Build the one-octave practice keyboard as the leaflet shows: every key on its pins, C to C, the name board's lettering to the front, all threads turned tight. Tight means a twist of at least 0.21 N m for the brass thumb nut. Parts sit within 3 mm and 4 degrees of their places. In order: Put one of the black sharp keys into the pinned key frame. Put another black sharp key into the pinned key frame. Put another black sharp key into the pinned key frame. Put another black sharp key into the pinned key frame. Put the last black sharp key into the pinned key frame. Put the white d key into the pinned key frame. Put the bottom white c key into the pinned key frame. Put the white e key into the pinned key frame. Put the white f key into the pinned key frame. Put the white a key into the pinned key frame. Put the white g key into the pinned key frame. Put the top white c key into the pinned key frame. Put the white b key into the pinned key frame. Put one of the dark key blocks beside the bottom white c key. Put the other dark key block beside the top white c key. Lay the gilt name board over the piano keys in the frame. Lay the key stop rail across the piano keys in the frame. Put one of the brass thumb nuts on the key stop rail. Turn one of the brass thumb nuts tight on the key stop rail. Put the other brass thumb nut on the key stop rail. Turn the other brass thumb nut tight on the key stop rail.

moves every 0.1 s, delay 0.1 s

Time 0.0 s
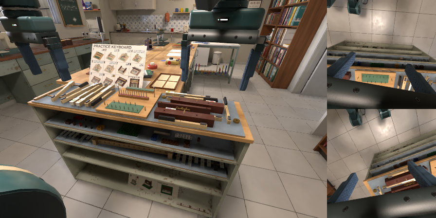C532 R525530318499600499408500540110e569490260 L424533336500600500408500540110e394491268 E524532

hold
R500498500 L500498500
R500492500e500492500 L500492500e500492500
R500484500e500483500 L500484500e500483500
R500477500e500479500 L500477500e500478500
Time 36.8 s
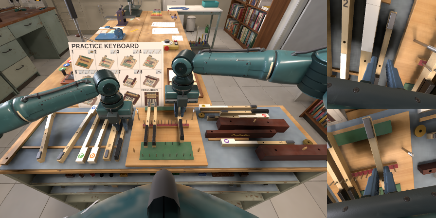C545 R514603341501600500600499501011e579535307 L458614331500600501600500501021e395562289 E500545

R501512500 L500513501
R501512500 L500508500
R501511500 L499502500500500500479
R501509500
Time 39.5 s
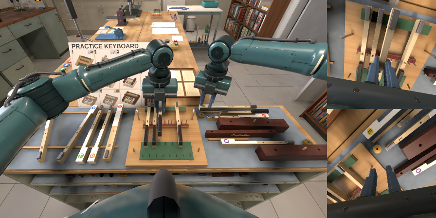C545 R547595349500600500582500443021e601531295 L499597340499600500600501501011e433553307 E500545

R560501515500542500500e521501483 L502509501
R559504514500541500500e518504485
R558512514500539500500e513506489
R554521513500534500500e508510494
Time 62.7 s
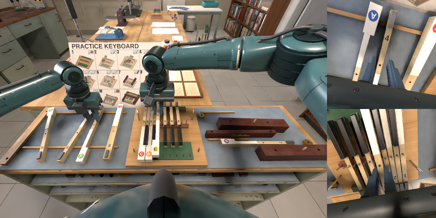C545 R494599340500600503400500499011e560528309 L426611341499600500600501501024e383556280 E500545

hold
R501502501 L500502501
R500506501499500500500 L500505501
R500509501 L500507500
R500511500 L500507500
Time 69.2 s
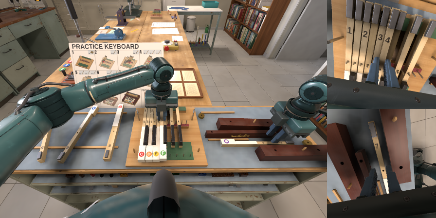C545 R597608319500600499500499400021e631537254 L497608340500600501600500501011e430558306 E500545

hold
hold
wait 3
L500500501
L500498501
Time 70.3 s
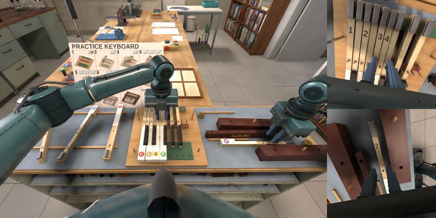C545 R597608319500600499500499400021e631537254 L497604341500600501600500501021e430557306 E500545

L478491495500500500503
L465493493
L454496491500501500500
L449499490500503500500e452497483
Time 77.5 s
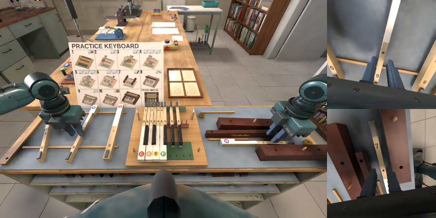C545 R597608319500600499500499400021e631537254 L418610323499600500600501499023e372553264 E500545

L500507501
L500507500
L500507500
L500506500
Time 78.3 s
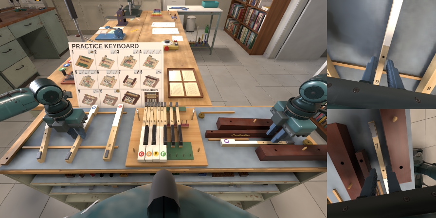C545 R597608319500600499500499400021e631537254 L418615323499600500600501499023e373554264 E500545

hold
L500500500
hold
hold
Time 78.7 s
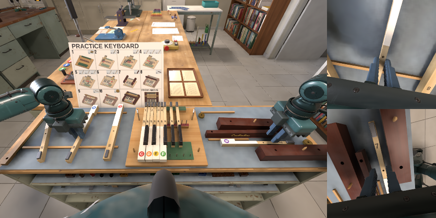C545 R597608319500600499500499400021e631537254 L418615323499600500600501499012e373554264 E500545

hold
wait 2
L500494500
L501485500500499500500
L506474501500495500500
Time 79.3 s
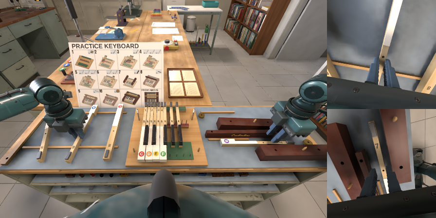C545 R597608319500600499500499400021e631537254 L418613323499600500600501500011e373553264 E500545

L513467502500490500500
L525468504501481500500
L533474506501471500500e513497524
L534482507500467500500e516497527
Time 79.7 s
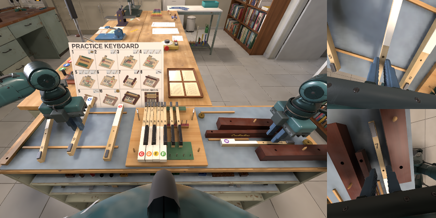C545 R597608319500600499500499400021e631537254 L426600325499600501597500522011e376552271 E500545

L532489506500465500500
L530494505500465499500
L530496505501465499500
L531498506501465499500
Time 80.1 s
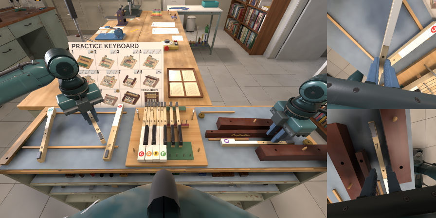C545 R597608319500600499500499400021e631537254 L440595327499600501572500569011e383553281 E500545

L530499506501465499500
L530499506500465499500
L530500505500465499500
L531500505501465500500
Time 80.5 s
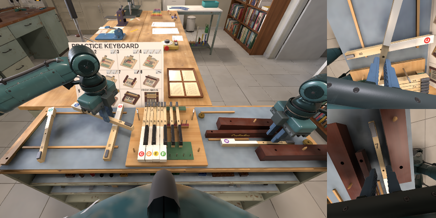C545 R597608319500600499500499400021e631537254 L453595330500600502527498596011e393555290 E500545

L531500505501465500500
L531500506500465499500e524497517
L530500506500465498500e522490516
L530499506501465499500
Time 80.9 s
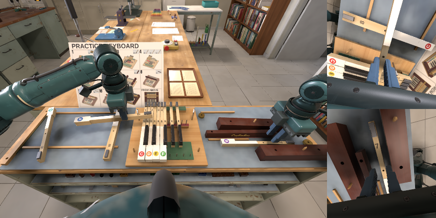C545 R597608319500600499500499400021e631537254 L467595333499600502474497596011e403554297 E500545

L530500505501465499500
L530500505501465499500
L531500505501465498500
L531500505501465498500
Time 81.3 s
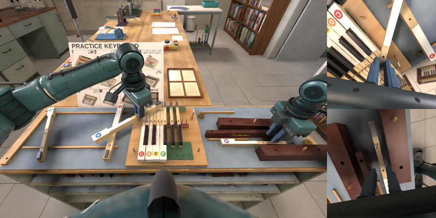C545 R597608319500600499500499400021e631537254 L480595335499600504428497569011e415556303 E500545

L531500505500465499500e528495510
L535501506500465499500e531490510
L539501507501467498500e534494508
L540503507501475498500e538498506
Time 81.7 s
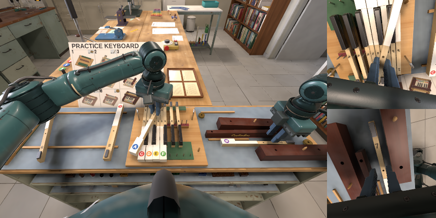C545 R597608319500600499500499400021e631537254 L495596338499600504402498522011e430554307 E500545

L537505507501483499500
L526507505501491500500
L514508502500497500500
L505504501
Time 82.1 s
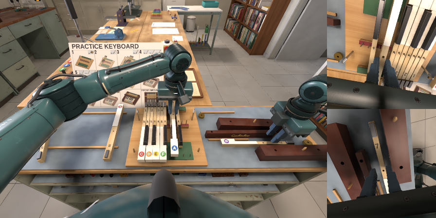C545 R597608319500600499500499400021e631537254 L509598340499600505400499500011e442554308 E500545

L501501500
hold
hold
L500502500
L501506500500500499500
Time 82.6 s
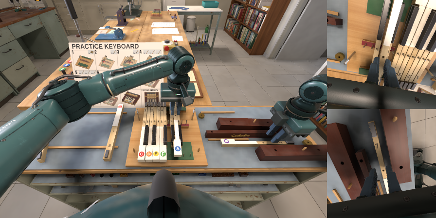C545 R597608319500600499500499400021e631537254 L510599341499600505400499500011e442555308 E500545

L501509500
L500510500
L500511500499500500500
L500513500498500500500
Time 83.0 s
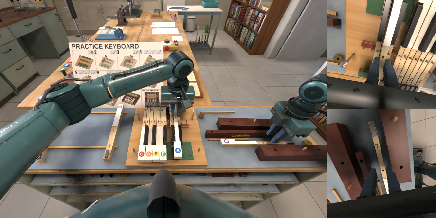C545 R597608319500600499500499400021e631537254 L510603341500600505400500500011e442557307 E500545

L500511501498500500500
L500508501498500500500
L500504500
L500501500499500500500
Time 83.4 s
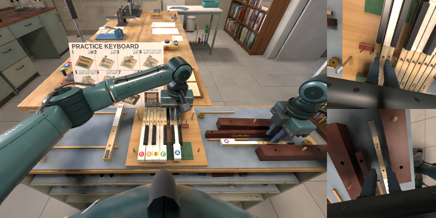C545 R597608319500600499500499400021e631537254 L510607341500600501400500500011e443559307 E500545

hold
hold
L500502500500500500510
hold
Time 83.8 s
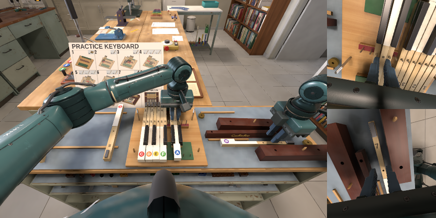C545 R597608319500600499500499400021e631537254 L510607341500600501400500500012e443559307 E500545

hold
hold
hold
hold
L499501500
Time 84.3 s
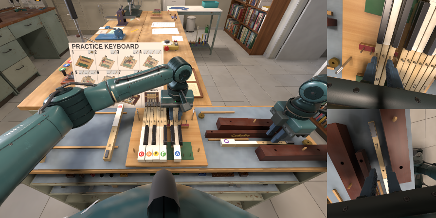C545 R597608319500600499500499400021e631537254 L510607341500600501400500500021e443559307 E500545

L499499500
L499495500
L500489500
L499485500
L491486498
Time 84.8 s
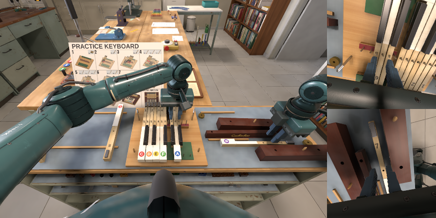C545 R597608319500600499500499400021e631537254 L510604341500600501400500500021e443557307 E500545

L480490497500499500503
L465494496e466498499
L454496494500498500500
L447498492500497500500
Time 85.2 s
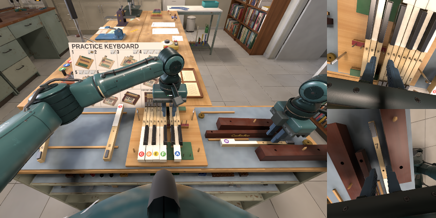C545 R597608319500600499500499400021e631537254 L498600339500600501400500498024e428556306 E500545

L443499491499496500500
L441500491499494500500
L442500492499494501500
L442500492499494501500e453496475
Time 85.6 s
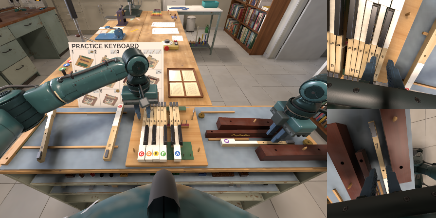C545 R597608319500600499500499400021e631537254 L473599335500600501400501491024e406558298 E500545

L442500492499494500500
L443500492499494500500
L442501492500494501500
L442500492500494501500
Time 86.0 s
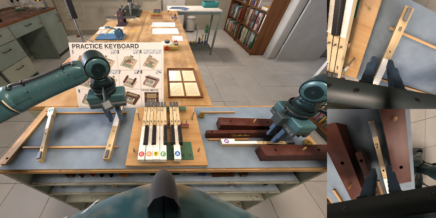C545 R597608319500600499500499400021e631537254 L448600332500600500402500482024e387556284 E500545

L443500492499494500500
L443500492499494500500
L442500492500494500500
L443501491500494500500
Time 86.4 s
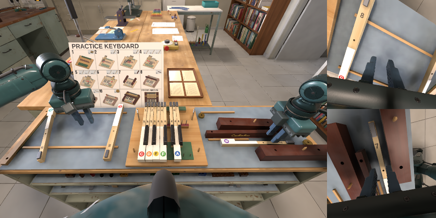C545 R597608319500600499500499400021e631537254 L422600328500600500404500473024e374552267 E500545

L443502491500494501500
L443506492500495501500
L445510493500496500500
L455517494
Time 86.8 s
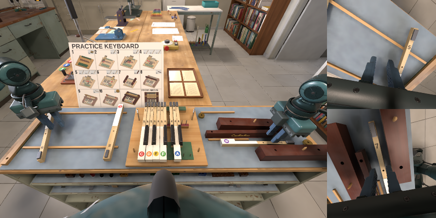C545 R597608319500600499500499400021e631537254 L397602324500600500406500465024e368548253 E500545

L468522495500499501500
L483521498
L494515500
L499507500
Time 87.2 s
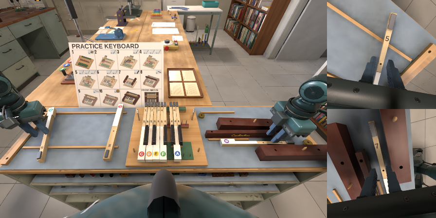C545 R597608319500600499500499400021e631537254 L385610322500600500407500464024e367548250 E500545

hold
hold
L501503500
L501506500
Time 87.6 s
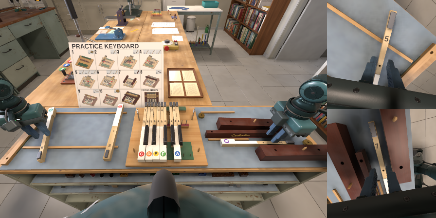C545 R597608319500600499500499400021e631537254 L385612322499600500407499464024e367548250 E500545

L500507500
L500507500
L500507500
L500506501
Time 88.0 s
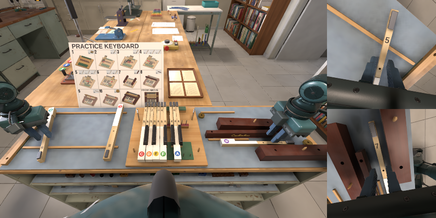C545 R597608319500600499500499400021e631537254 L385615322500600500407499464024e367549250 E500545

L500504501
hold
hold
L500500499500499500476
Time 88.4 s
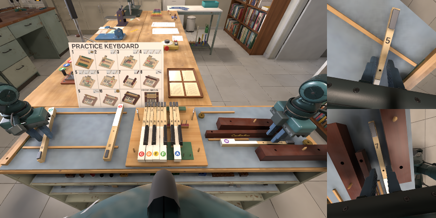C545 R597608319500600499500499400021e631537254 L385616322500600500407499463024e367550250 E500545

Le500497501
hold
L500499501
hold
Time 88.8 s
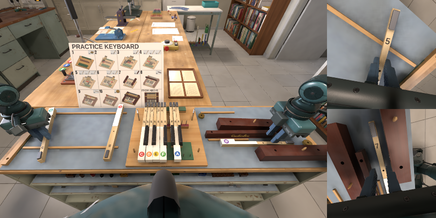C545 R597608319500600499500499400021e631537254 L385616322500600500407499463011e367549250 E500545

hold
hold
L500494500
L501486500500501500500
L504473500500503500500
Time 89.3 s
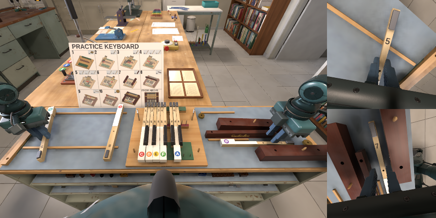C545 R597608319500600499500499400021e631537254 L385613322500600500407499463011e367548250 E500545

L509464501500506500500
L522460503500515500500
L534463505500525500500
L539473506500531500500
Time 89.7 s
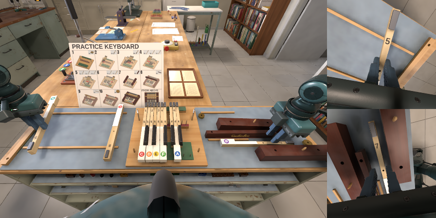C545 R597608319500600499500499400021e631537254 L394597324499600500401499486011e368547253 E500545

L538484506500534500500e507501521
L536492505500534500500
L535495505500534500500
L535498505500534500500
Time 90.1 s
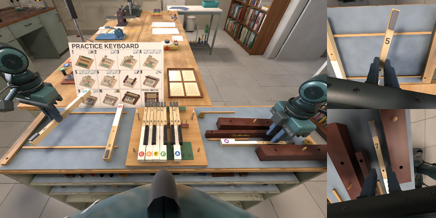C545 R597608319500600499500499400021e631537254 L410591326499600500407499537011e371548263 E500545

L535499506501534500500
L535500506501534500500
L535500505500534500500
L535500505500534500500
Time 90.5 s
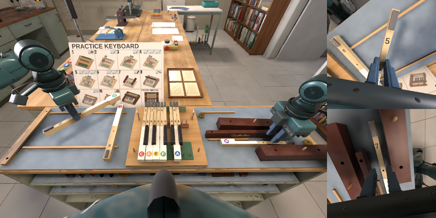C545 R597608319500600499500499400021e631537254 L426591329499600501439499579011e377551273 E500545

L535500506501534500500e516501522
L535500505501534500500e517499522
L535500505501535500500
L535500505500534500500
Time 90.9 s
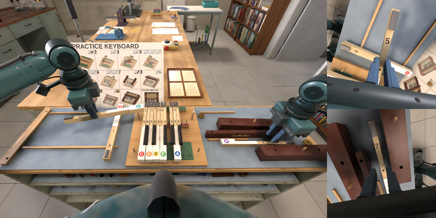C545 R597608319500600499500499400021e631537254 L442591331500600502488498599011e385551283 E500545

L535500506500534501500
L535500506501534501500
L535499505501534500500
L534499505501534500500
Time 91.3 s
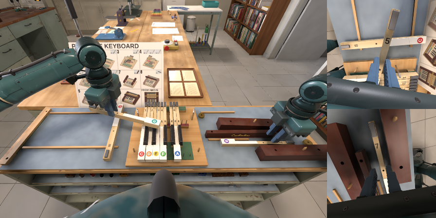C545 R597608319500600499500499400021e631537254 L457591333500600502540498592011e395552293 E500545

L534500505501534501500
L536500505501535501500
L536500505501534501500
L536500506501534500500e529494515
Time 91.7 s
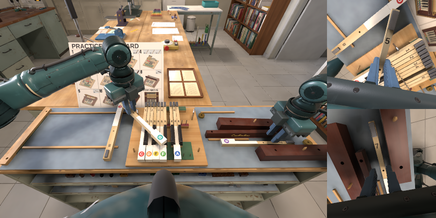C545 R597608319500600499500499400021e631537254 L473591336499600504581499559011e408551300 E500545

L538500506501534500500e531494514
L544502506501532501500e537494514
L548505507501529501500e543497513
L546509507500522500500e543500510
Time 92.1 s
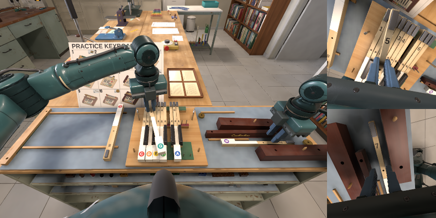C545 R597608319500600499500499400021e631537254 L492592339499600504599500513011e424549307 E500545

L538512506500513500500
L523513503
L509513501501501500500
L502508501
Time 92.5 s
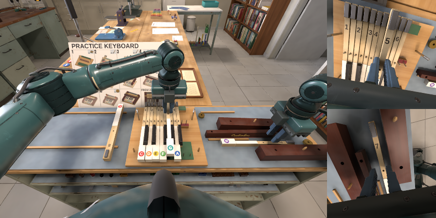C545 R597608319500600499500499400021e631537254 L503598341499600505600501501011e435550308 E500545

hold
hold
hold
L499502500498500499500
L499505500497500499500
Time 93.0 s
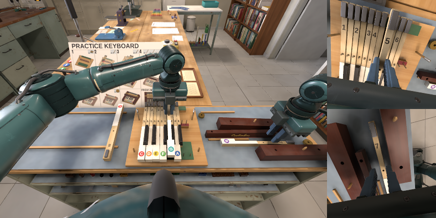C545 R597608319500600499500499400021e631537254 L503599341500600504600500501011e435551308 E500545

L500508500498500500500
L500511500
L500513500499500500500
L500514500498500500500
